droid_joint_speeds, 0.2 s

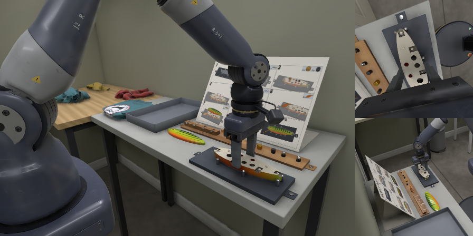R joints 24 44 89 0 47 66, 478 -185 44, 0 0 -100, -100 1 0, 55. Torso joints 524. Base. Camera 40 -438 332, 62 71 -33, 74 -67 -6

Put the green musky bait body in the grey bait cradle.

[0.00, 0.00, 0.00, 0.00, 0.01, -0.05, 0.38, 0.000, 0.000, 0.000, 0.00]
